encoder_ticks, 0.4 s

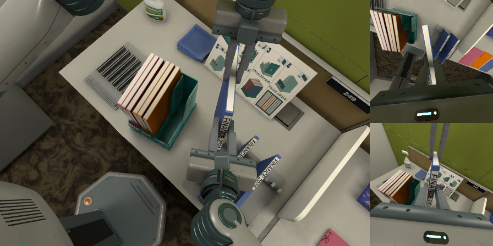R joints 111 49 -108 138 -135 48 72, 583 -78 557, 63 53 -58, 64 -77 0, 24. L joints 104 10 -87 58 -62 101 -87, 667 -7 599, -26 -22 -94, 64 -77 1, 18. Torso joints 905. Camera 413 -141 1139, 17 21 -96, 77 -63 0
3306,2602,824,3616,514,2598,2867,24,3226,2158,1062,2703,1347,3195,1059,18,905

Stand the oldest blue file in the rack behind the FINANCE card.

3391,2667,816,3675,611,2602,2827,24,3232,2165,1063,2715,1348,3202,1058,0,905
